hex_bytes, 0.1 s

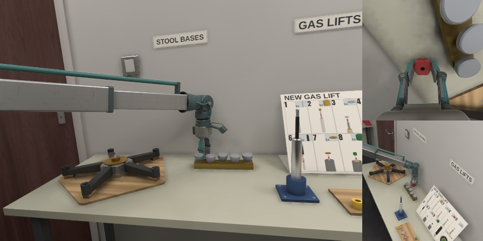R 82 321 916, 0 100 0, -56 0 -83, 39. Base. Camera 343, -1 17 98, 100 7 0

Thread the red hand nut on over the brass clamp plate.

8008007B4800800800FFF800800800
